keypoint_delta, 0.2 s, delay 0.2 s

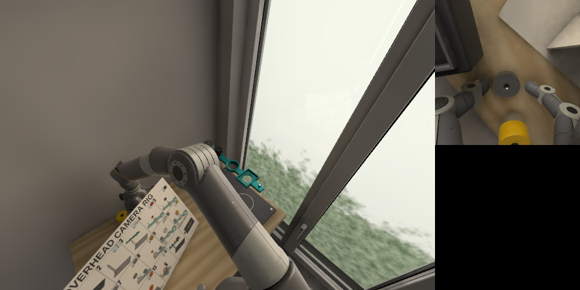R -357 806 441, 0 100 -4, 19 -4 -98, 56, tips 0 -41 176, 30 125 157, 0 38 178, -30 125 157. Base. Camera 830, 0 65 76, 100 0 0

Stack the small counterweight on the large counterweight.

R499500500504500486500500512t500507500i500499500m500492500r500499501 B500500500
